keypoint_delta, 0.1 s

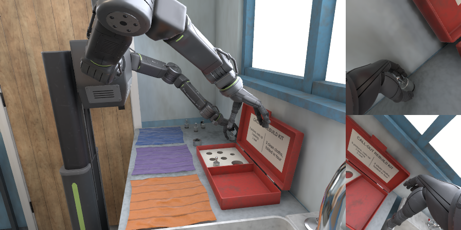R 206 229 642, 0 100 0, 100 0 10, 81, tips 13 -10 103, 18 89 104, 3 90 105, -11 90 102, -24 88 86. L 301 485 1168, 20 98 2, -97 21 -10, 36, tips 13 -15 105, 20 -63 105, 5 -63 106, -8 -34 55, -18 -32 50. Base. Camera 514, -1 28 96, 100 5 0

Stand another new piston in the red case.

R500500500500500500500500500 L500500500510498501490502499t499495500i500506500m500506500r500500500l500499499
